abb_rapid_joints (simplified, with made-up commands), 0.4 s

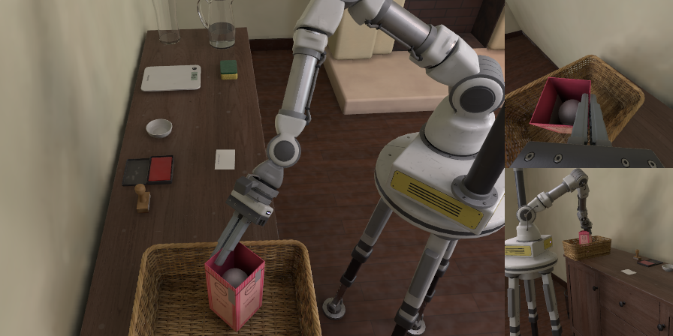R joints -23 55 49 113 13 -18 119, 240 573 991, 2 77 -64, 100 -3 0, 3. Torso joints 380. Camera -111 884 1686, 46 -55 -70, -76 -65 0
MoveAbsJ [-23.1,55.3,48.6,113.0,12.9,-17.7,119.3], v10, fine, tool0;
g_MoveTo 2.6;
Set_torso [379.6];

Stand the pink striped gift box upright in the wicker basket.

MoveAbsJ [-23.9,58.5,47.2,112.1,9.2,-19.4,121.0], v60, fine, tool0;
g_MoveTo 3.2;
